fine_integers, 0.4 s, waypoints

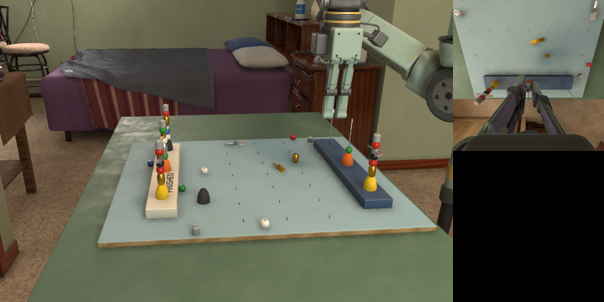R 514 46 146, 1 0 -100, 0 -100 0, 10. Base. Camera 774 783 355, -7 -93 -37, -100 8 0
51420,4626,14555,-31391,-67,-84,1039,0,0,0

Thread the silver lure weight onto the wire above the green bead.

47398,4546,15666,-31401,-162,17,781,-46,2,-2
